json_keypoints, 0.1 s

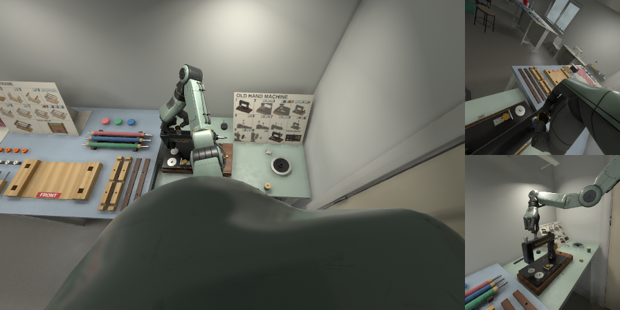R 661 29 271, 0 0 -100, -10 99 0, 14, tips 22 33 129, 23 80 131, 8 53 89, -14 48 79. Base. Camera 90 -23 982, 43 -17 -88, -36 -93 0
{"arm": {"points": [661.2, 29.1, 391.1, 663.0, 12.2, 271.1, 659.6, 46.0, 271.1], "thumb": [22.5, 33.1, 128.6], "index": [22.9, 79.7, 131.1], "middle": [8.1, 52.7, 89.1], "ring": [-13.6, 48.3, 79.3]}, "base": [0.0, 0.0, 0.000]}

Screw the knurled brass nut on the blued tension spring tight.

{"arm": {"points": [661.6, 30.0, 392.0, 663.1, 15.4, 272.0, 660.4, 44.5, 272.0], "thumb": [22.5, 37.1, 128.5], "index": [23.9, 74.7, 130.1], "middle": [8.1, 52.9, 88.8], "ring": [-13.6, 48.3, 78.8]}, "base": [0.1, 0.0, 0.000]}
